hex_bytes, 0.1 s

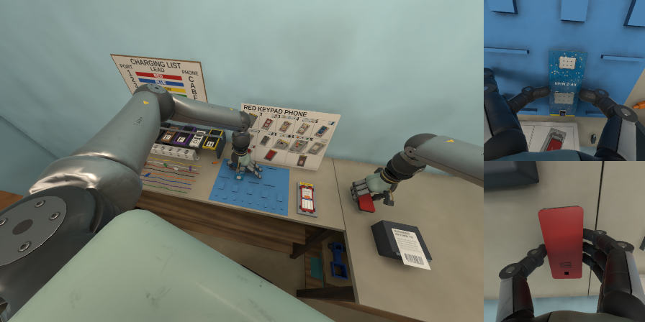R 519 623 318, 1 100 1, -98 0 22, 50, tips 0 -35 145, 23 33 146, 0 33 146, -23 33 146. L -5 677 490, 0 100 0, -97 -1 23, 41, tips 0 30 129, 23 -102 130, 0 -28 131, -23 -99 132. Base. Head 27 50. Camera 686, 0 77 64, 100 0 0

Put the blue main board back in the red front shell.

800800800800800800B8F8008008008008008008008008008008008008038027F7800800800CE580080080080081280D80080080080081681B800800800800800
